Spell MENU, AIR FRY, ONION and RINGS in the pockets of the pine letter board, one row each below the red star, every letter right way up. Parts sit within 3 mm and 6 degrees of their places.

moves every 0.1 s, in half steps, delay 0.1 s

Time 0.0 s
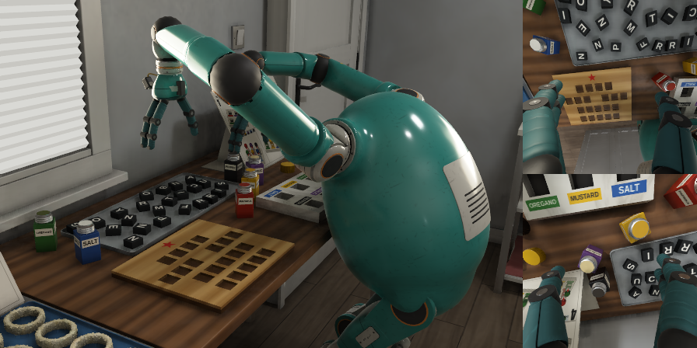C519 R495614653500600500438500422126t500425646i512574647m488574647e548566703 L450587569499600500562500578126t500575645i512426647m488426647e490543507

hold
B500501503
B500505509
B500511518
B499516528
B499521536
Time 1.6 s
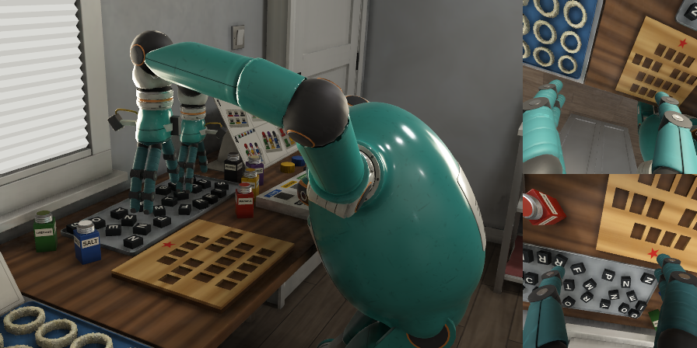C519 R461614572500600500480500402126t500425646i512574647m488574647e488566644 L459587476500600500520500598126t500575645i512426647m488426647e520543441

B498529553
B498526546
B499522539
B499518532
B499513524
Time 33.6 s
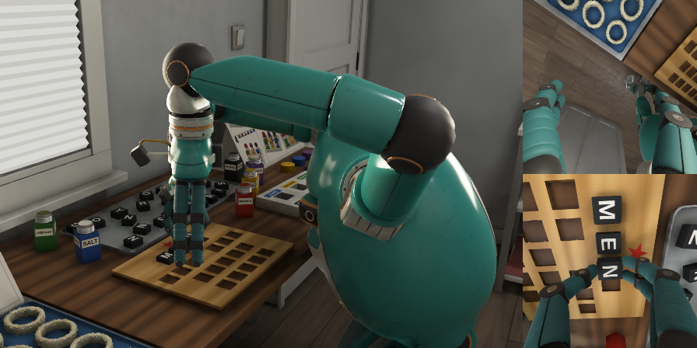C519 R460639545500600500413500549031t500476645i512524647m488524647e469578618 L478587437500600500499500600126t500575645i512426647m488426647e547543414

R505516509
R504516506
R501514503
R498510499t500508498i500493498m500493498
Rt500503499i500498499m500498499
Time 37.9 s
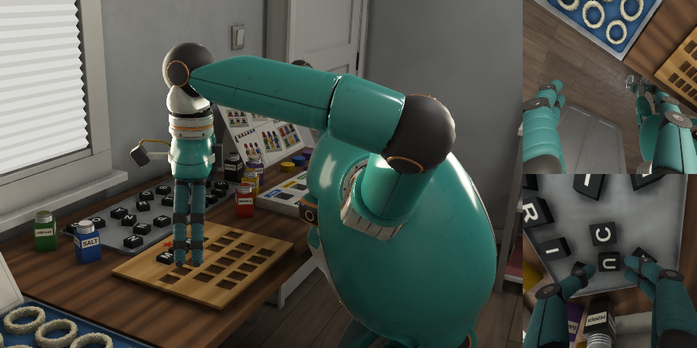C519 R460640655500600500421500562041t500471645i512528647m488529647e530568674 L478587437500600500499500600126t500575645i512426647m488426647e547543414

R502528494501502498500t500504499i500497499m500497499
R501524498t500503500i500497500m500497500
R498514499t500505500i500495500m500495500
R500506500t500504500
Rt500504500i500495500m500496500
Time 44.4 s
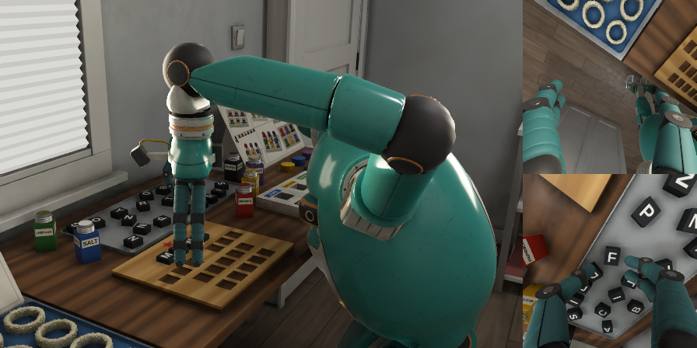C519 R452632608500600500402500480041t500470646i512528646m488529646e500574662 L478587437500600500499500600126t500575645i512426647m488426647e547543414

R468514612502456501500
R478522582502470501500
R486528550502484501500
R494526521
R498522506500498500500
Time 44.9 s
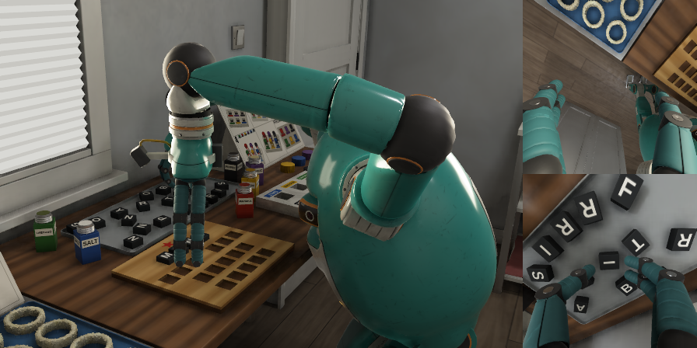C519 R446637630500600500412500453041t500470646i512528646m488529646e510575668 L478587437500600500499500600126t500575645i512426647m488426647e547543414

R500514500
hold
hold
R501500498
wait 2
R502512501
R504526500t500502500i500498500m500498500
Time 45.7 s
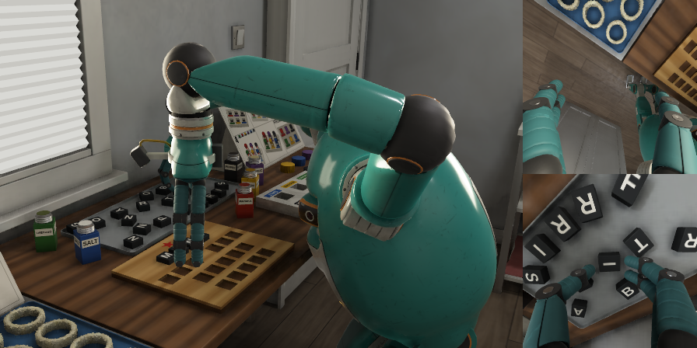C519 R446639630500600500412500452041t500470646i512528646m488529646e510576668 L478587437500600500499500600126t500575645i512426647m488426647e547543414

R504530500t500504499e500502500
R502524501t500503500i500497500m500497500e500500500
R500512500t500505500i500495500m500496500e500500500
R500504500m500496500
R500500500t500502500i500495500m500496500
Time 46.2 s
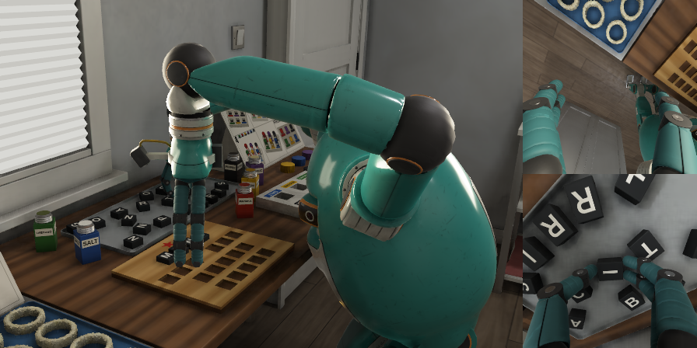C519 R447645630500600500412500452035t500474645i512526646m488526646e510576668 L478587437500600500499500600126t500575645i512426647m488426647e547543414

Ri500499500m500499500
Rt500507498i500496499m500496499
Rt500511497i500493498m500493498
Rt500512497i500492498
R500498500t500512497i500491498m500492498
R500486500m500491498
R498470499
R500458494500498500500i500490497
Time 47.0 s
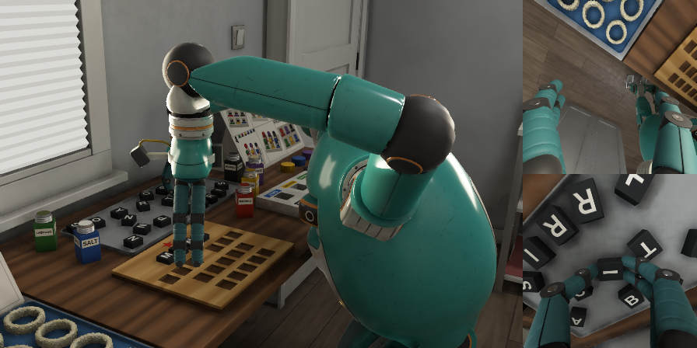C519 R447643630500600500412500452031t500476646i512524647m488525646e510576668 L478587437500600500499500600126t500575645i512426647m488426647e547543414

R504456480501492498500
R507466449500480500500
R510478416500466500500
R514484389500448500500
R516484373500436500500e435506459
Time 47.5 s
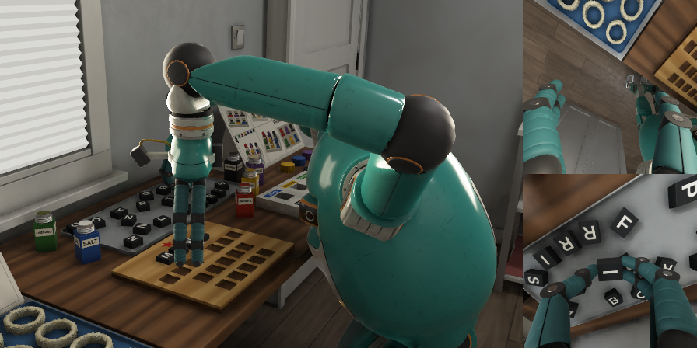C519 R448634617500600500423500436031t500476646i512524647m488524646e506575666 L478587437500600500499500600126t500575645i512426647m488426647e547543414

R519488367500428500500e427500445
R518490369500424500500
R519492372500420500500
R518492376498420499500
R518494376498420499500
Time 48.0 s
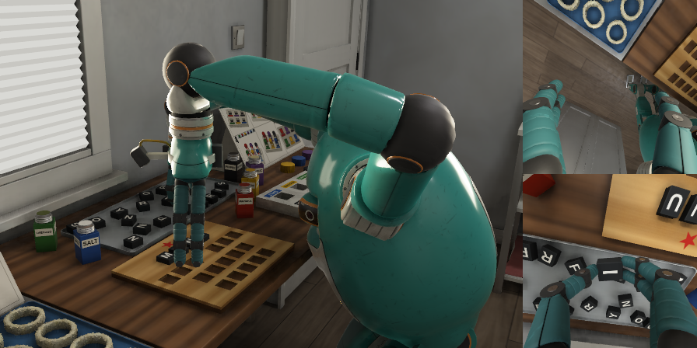C519 R453631582500600501483501401031t500476646i512524647m488524646e487576650 L478587437500600499499501600126t500575645i512426647m488426647e547543414

R517496377500420500500
R519500378500420500500e445504400
R518502374498422499500e453502393
R518502369498426499500e459508382
R518504369499430502500e469506378
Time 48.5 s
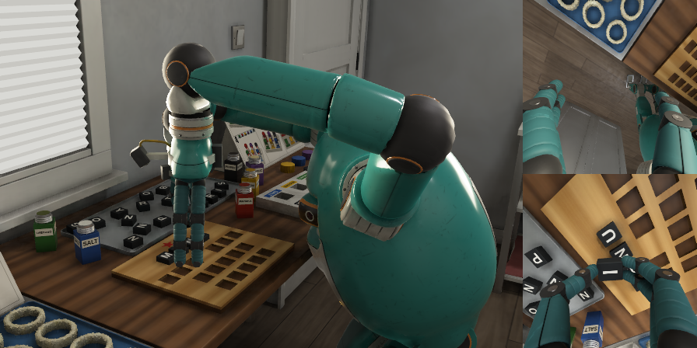C519 R458631547501600500555500417031t500476646i512524647m488524646e471579623 L478587437500600499499501600126t500575645i512426647m488426647e547543414

R519508378499438502500e480506382
R516510395497450501500e491506399
R512520427498468499500
R506528459500484500500
R502528486
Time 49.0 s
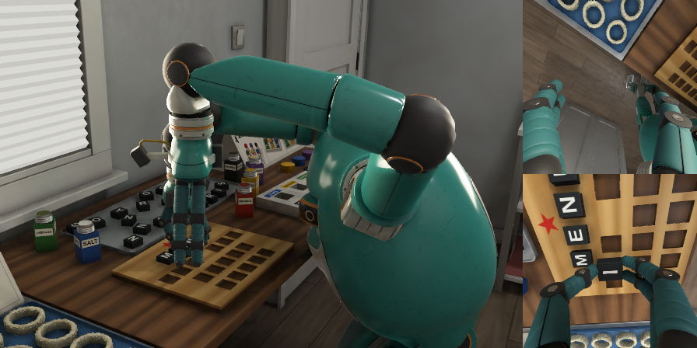C519 R462634520501600501586500450031t500476646i512524647m488524646e466581595 L478587436500600500499500600126t500575645i512426647m488426647e547543414

R500522496497500501500
R500512500
hold
R500502500
hold
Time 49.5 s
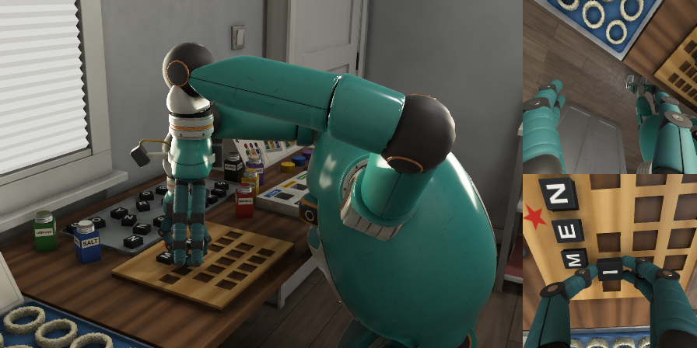C519 R462638519500600500587500450031t500476646i512524647m488524646e466584593 L478587437500600500499500600126t500575645i512426647m488426647e547543414

hold
hold
R498506495500502500500
R495514491
R495518491500502500500
R496516494
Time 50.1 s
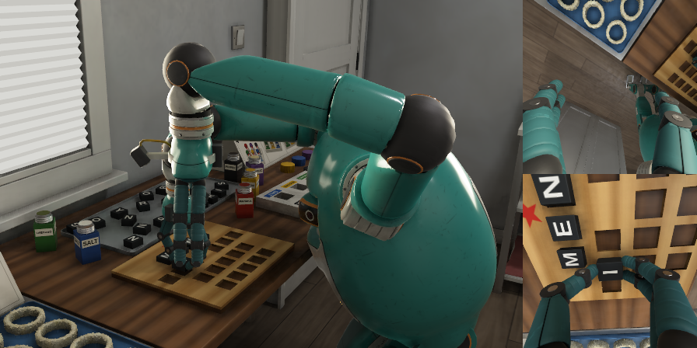C519 R461640518500600500586500450031t500476646i512524647m488524646e466585592 L478587437500600500499500600126t500575645i512426647m488426647e547543414

R499514497
R500510500t500508497i500493498m500494498
Rt500503499i500498499m500498499
R502502501t500499500i500501500m500501500
R500500500t500498500i500502500m500502500
Rt500497500i500503500m500503500
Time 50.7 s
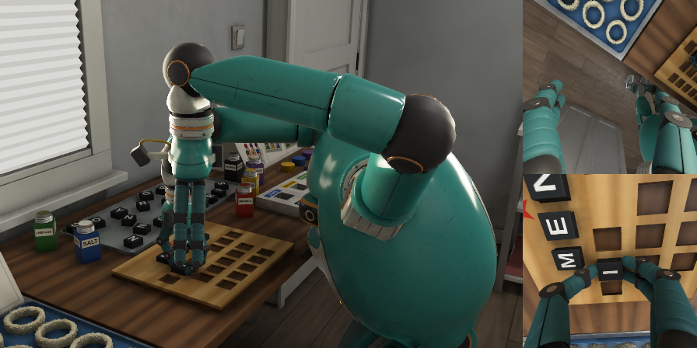C519 R461643517500600500586500449033t500475645i512525646m488525646e466586592 L478587437500600500499500600126t500575645i512426647m488426647e547543414

Rt500496500i500504500m500504500
Rm500503500
Rt500497500m500501500
Rt500498500
R500498500t500498500
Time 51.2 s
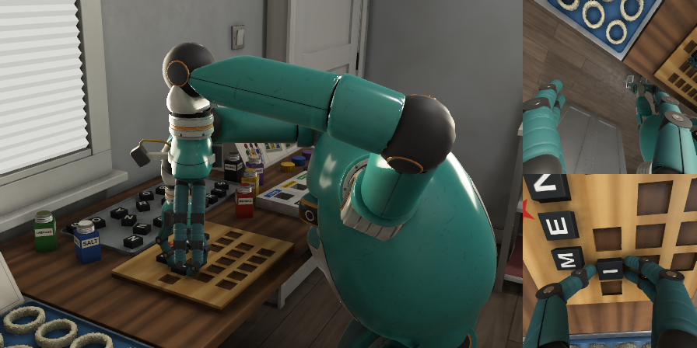C519 R461643518500600500586500449040t500471645i512528646m488529646e466586592 L478587437500600500499500600126t500575645i512426647m488426647e547543414

R500484500
R499470502
R500464511
R498466525500502500500
R494474558500508500500t500501500
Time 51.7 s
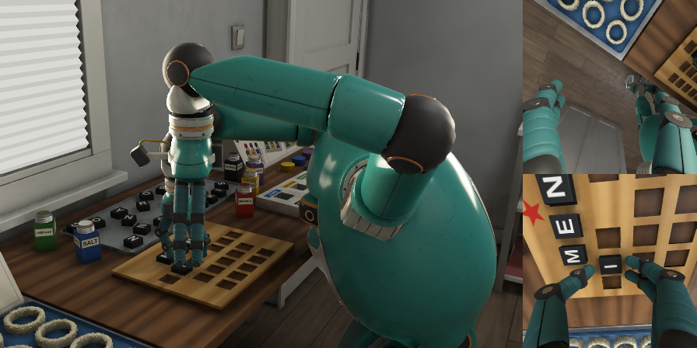C519 R461638518500600500586500449042t500470645i512529646m488529646e466584592 L478587436500600500499500600126t500575645i512426647m488426647e547543414

R492482589500512500500e504486586
R489490614501514498500e511488606
R487490628501518498500e523492621
R488492633501520498500e534498626
R488492633502522501500e545494624
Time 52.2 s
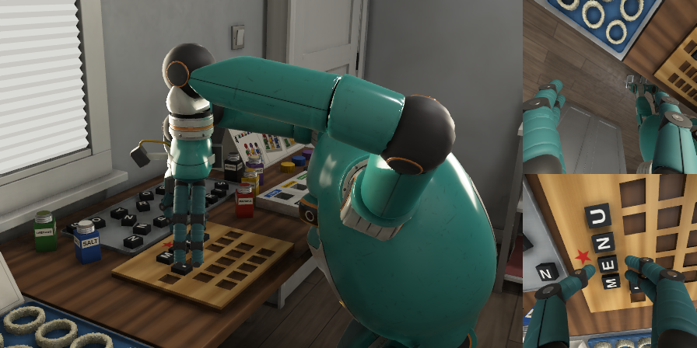C519 R459633543500600500580500440041t500470645i512529646m488529646e468581617 L478587437500600500499500600126t500575645i512426647m488426647e547543414

R489496634502522501500e555492615
R488494633501524498500e564490608
R487496635501524498500e574486601
R489498636503524499500
R488498633502526501500
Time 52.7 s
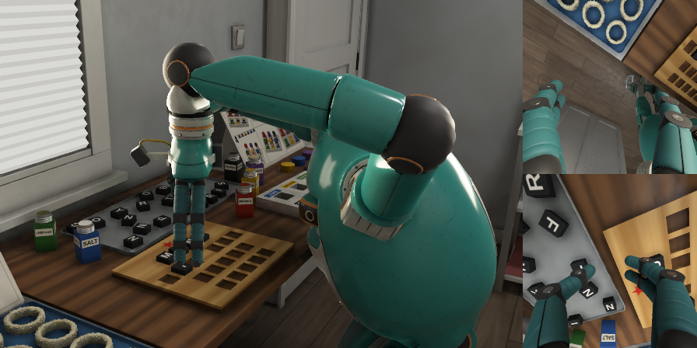C519 R455631580500600500565500424041t500470645i512529646m488529646e485578648 L478587437500600500499500600126t500575645i512426647m488426647e547543414

R488502633500526500500
R487502635500524500500
R489502636502524501500
R488504633502524501500
R488506633503524499500
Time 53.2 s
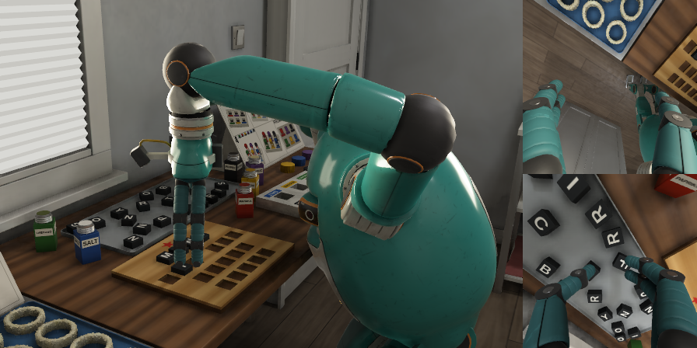C519 R452631616500600500545500411041t500470645i512529646m488529646e507575666 L478587437500600500499500600126t500575645i512426647m488426647e547543414

R488506631501520498500
R489508634500518500500
R491510626502516501500
R491512608502514501500
R493518577502510501500
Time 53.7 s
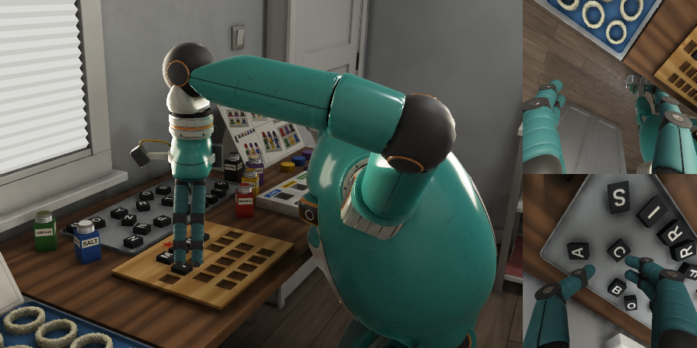C519 R450633652500600499528499404041t500470645i512529646m488529646e521572672 L478587437500600500499500600126t500575645i512426647m488426647e547543414

R497524546
R498526521502502501500
R499522504
R501512498
hold
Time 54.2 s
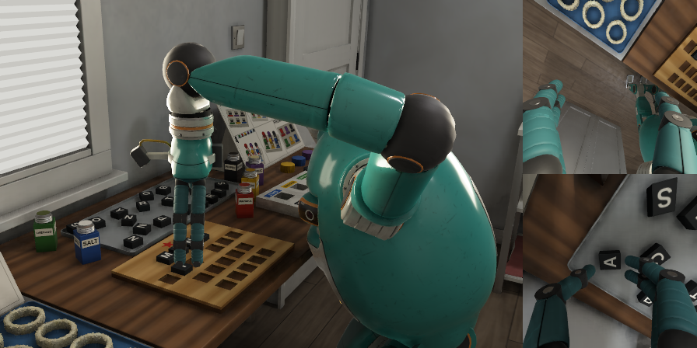C519 R448639663500600500523500403041t500470645i512529646m488529646e522573673 L478587437500600500499500600126t500575645i512426647m488426647e547543414

R500500500
hold
hold
R502514501
R504524501500502500500t500502500i500497500m500497500
R502528501t500503500i500498500m500498500
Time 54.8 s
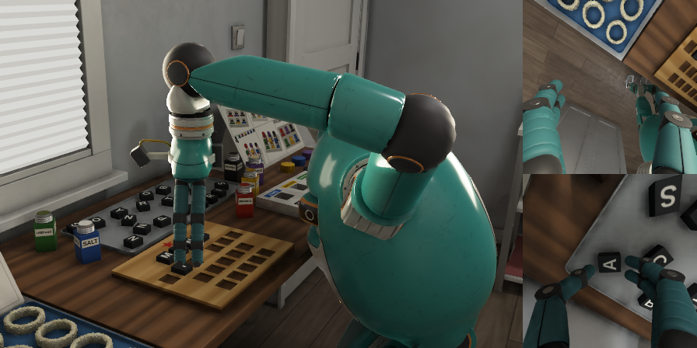C519 R449641663500600500523500403041t500470645i512529646m488529646e522574673 L478587436500600500499500600126t500575645i512426647m488426647e547543414

R500524500i500497500m500497500e494500498
R500514500t500505500i500495500m500495500
R500502500
Rt500505500i500495500m500495500
Rt500502499i500499499m500499499
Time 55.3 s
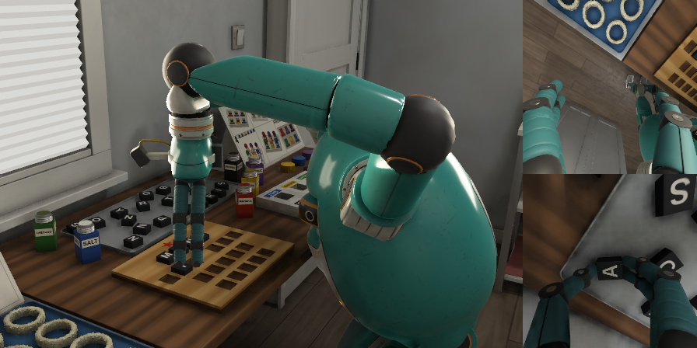C519 R449645664500600500522500402033t500474646i512525647m488525647e521574672 L478587436500600500499500600126t500575645i512426647m488426647e547543414

Rt500507498i500496499m500496499
Rt500511497i500493498m500493498
Rt500511497i500492498m500492498
R500498500t500511497i500491498m500491498
R500486500m500490498
R500472500
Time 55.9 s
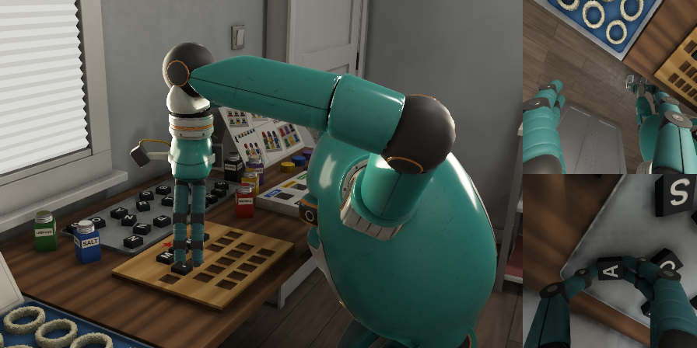C519 R449645664500600500522500403031t500476645i512524646m488525646e521574673 L478587437500600500499500600126t500575645i512426647m488426647e547543414

R500460494
R500456483500498500500
R501468455500494500500
R503482423500492500500
R506488395500488500500
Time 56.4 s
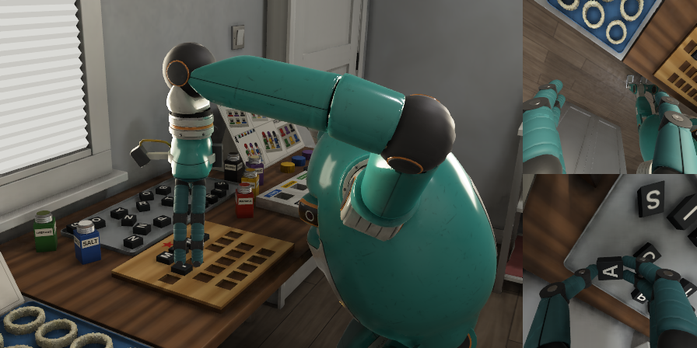C519 R449636659500600500524500403031t500476645i512524647m488524647e522572672 L478587437500600500499500600126t500575645i512426647m488426647e547543414

R505488379500484500500
R505488369498482499500e455508484
R507490369499482497500e446508478
R507490369498478499500e435512469
R507492369498478499500e429516463
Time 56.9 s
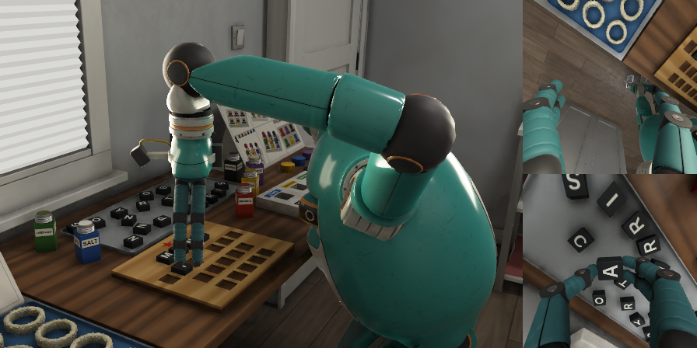C519 R451633626500600500538501407031t500476645i512524647m488524647e512574669 L478587437500600499499501600126t500575645i512426647m488426647e547543414

R506492367498476499500e419512450
R507494369500476500500
R508496367500476500500
R508496367498476499500
R507498369498476499500
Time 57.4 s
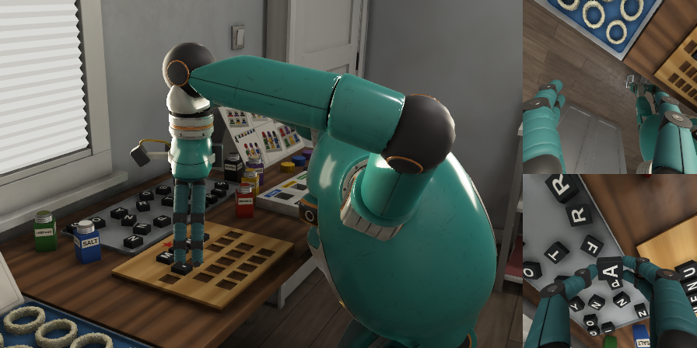C519 R453631594500600501556501417031t500476645i512524647m488524647e490578654 L478587437500600499499501600126t500575645i512426647m488426647e547543414

R507498369498476499500e429506403
R508500367500476500500e436502392
R505500369499478502500e445504390
R508504367500478500500e453504380
R507504369498480499500e465500378
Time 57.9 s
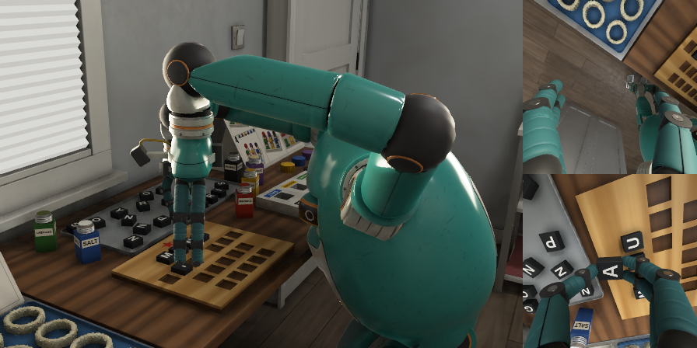C519 R454631555500600501574500433031t500476645i512524647m488524647e472580626 L478587437500600499499501600126t500575645i512426647m488426647e547543414

R507502369497480501500
R508506372499482502500
R508508385499486502500
R505508401497488501500
R503518434498492499500
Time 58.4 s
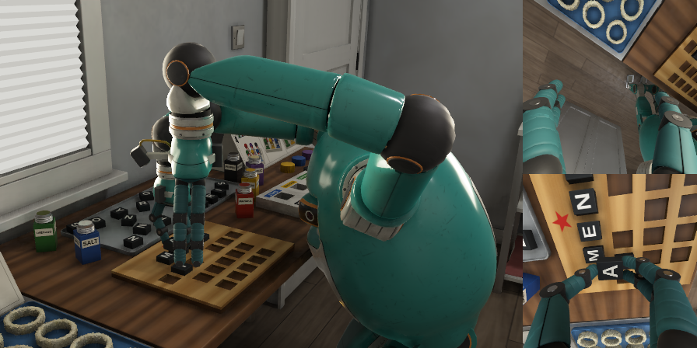C519 R456632523500600501584500446031t500476645i512524647m488524647e466581593 L478587437500600499499501600126t500575645i512426647m488426647e547543414

R502528462
R501528487
R499520497
R500510500499500502500
R500506500
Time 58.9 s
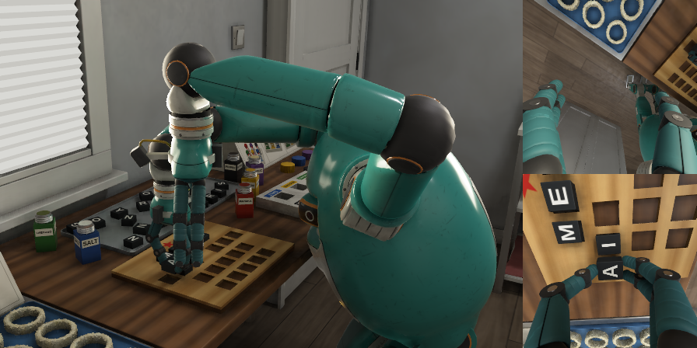C519 R457638510501600500586500450031t500476645i512524647m488524647e467584583 L478587437500600500499500600126t500575645i512426647m488426647e547543414

hold
hold
hold
hold
R496506494500498500500
R492514488
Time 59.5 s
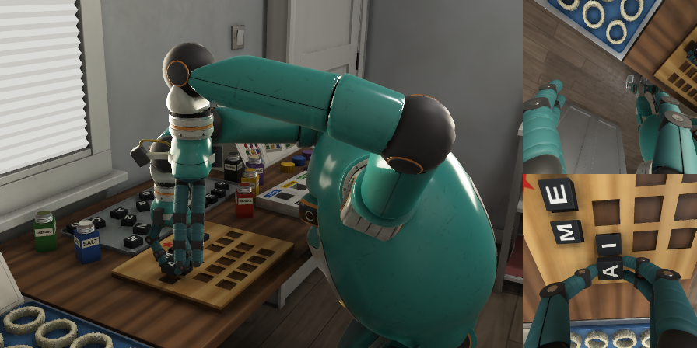C519 R457639510500600500587500450031t500476645i512524647m488524647e467584584 L478587437500600500499500600126t500575645i512426647m488426647e547543414

R494516487
R497516492
R499512497
R500508500t500508498i500493499m500493498
Rt500503499i500498499m500498499
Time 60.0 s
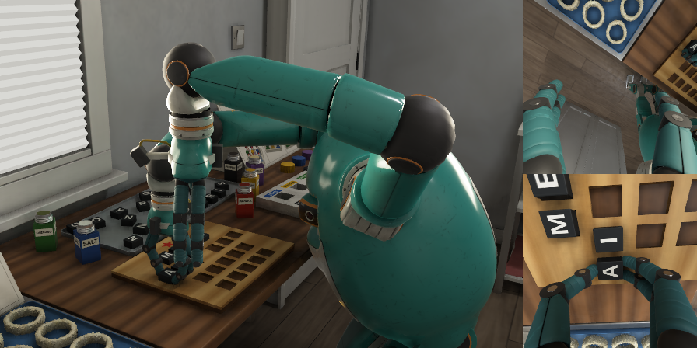C519 R455643508500600500587500451031t500476645i512524647m488524647e467587581 L478587437500600500499500600126t500575645i512426647m488426647e547543414

Rt500499500i500501500m500501500
R500498500t500498500i500502500m500502500
Rt500497500i500504500m500504500
Rt500497500i500504500
Rt500497500i500503500m500503500
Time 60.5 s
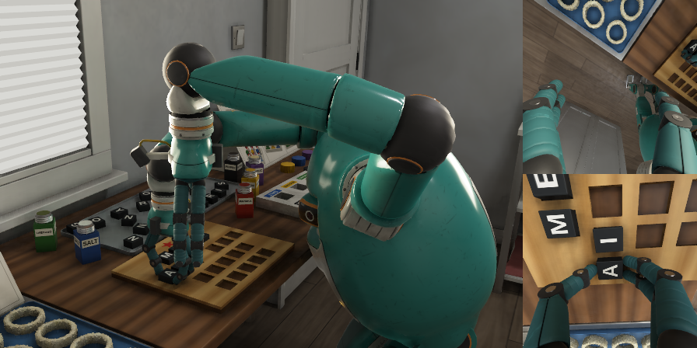C519 R455643508500600500587500451037t500473646i512527647m488527647e467587581 L478587437500600500499500600126t500575645i512426647m488426647e547543414

Ri500501500
hold
R500496500
R500484500e500484500
R501470503
R501464513
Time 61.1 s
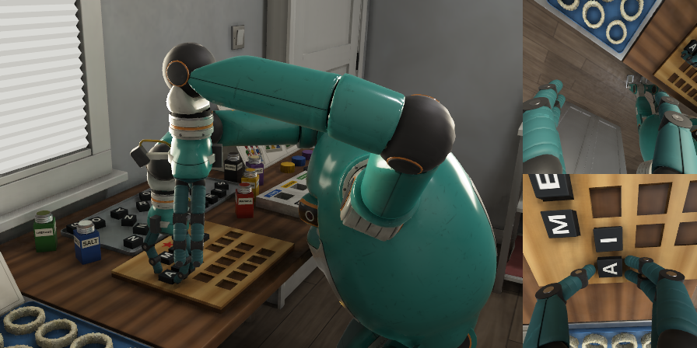C519 R455642508500600500587500451041t500470646i512529647m488529647e467585581 L478587437500600500499500600126t500575645i512426647m488426647e547543414

R501464529500502500500
R501472561500504500500
R502482596500506500500
R505488621501510498500e500492618
R507488632501512498500e511490629
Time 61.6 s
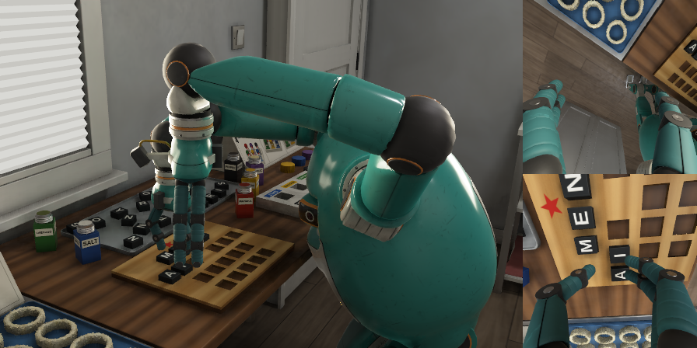C519 R456633521499600500586501448041t500470646i512529647m488529647e466581594 L478587436500600500499500600126t500575645i512426647m488426647e547544414

R506490636500514500500e523494632
R507494639501514498500e535498633
R506496636501514498500e546496626
R507498639501516498500e560494625
R507502639501516498500e573490620
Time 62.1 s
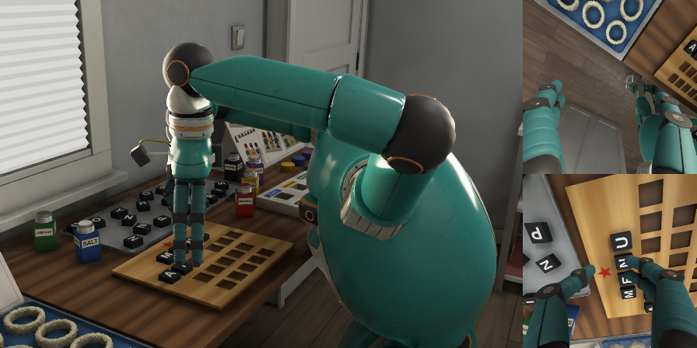C519 R458631558499600499578500438041t500470646i512529647m488529647e473580630 L478587437500600500499500600126t500575645i512426647m488426647e547543414

R507504639503514499500
R508506637503514499500
R506508636500514500500
R504510629500512500500
R505514616503508499500
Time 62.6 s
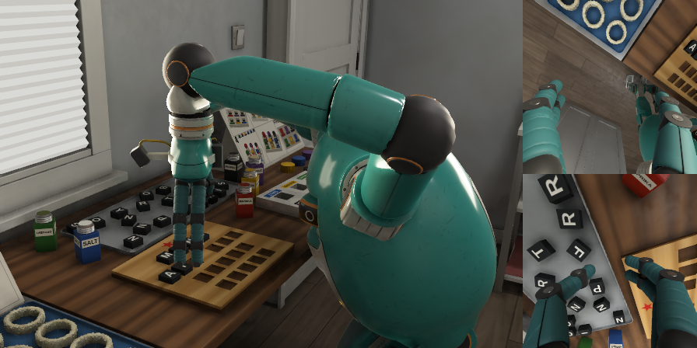C519 R460632595500600499569500428041t500470646i512529647m488529647e497577660 L478587436500600500499500600126t500575645i512426647m488426647e547543414

R504520581503506499500
R502526548
R500526522
R499522508
R500514500
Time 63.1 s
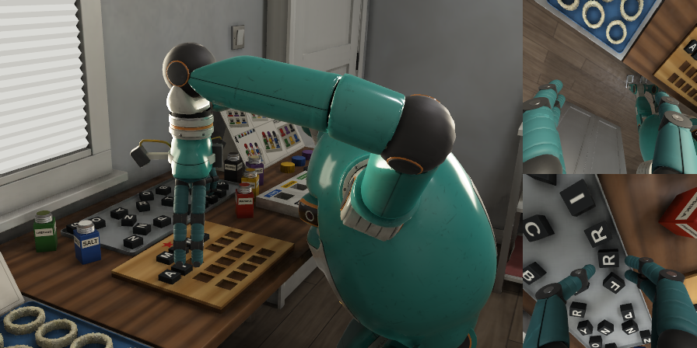C519 R461637614500600500565500424041t500470646i512529647m488529647e511575669 L478587437500600500499500600126t500575645i512426647m488426647e547543414

R501506498
hold
hold
hold
R501514503
R501526503t500501500
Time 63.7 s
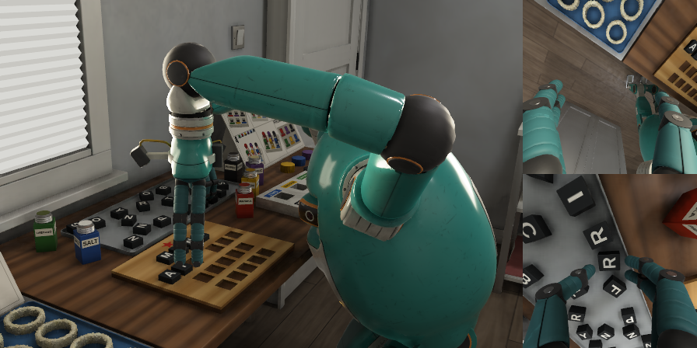C519 R461639615500600500565500424041t500470646i512529647m488529647e511576669 L478587437500600500499500600126t500575645i512426647m488426647e547543414

R501530503t500504499i500497499m500497499
R502526501t500504500i500497500m500496500
R500514500t500505500i500495500m500495500
R499508502499502502500t500504500m500496500
Rt500502500m500495500
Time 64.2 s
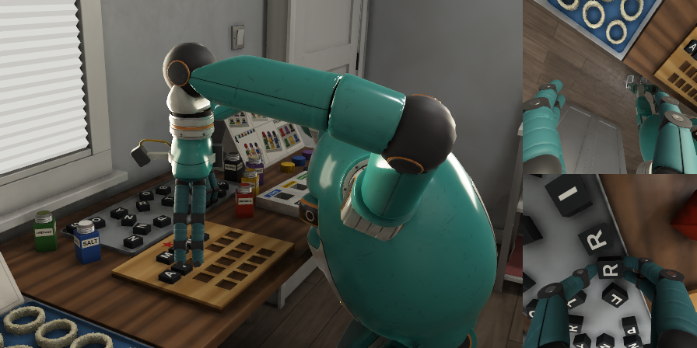C519 R462645615501600500565500424035t500474645i512526646m488526646e511578669 L478587436500600500499500600126t500575645i512426647m488426647e547543414

Rt500499500i500497501m500501500
Rt500503499i500500501m500498499
Rt500508498i500497500m500495499
Rt500512497i500494499m500491498
R497506501t500511497i500493499
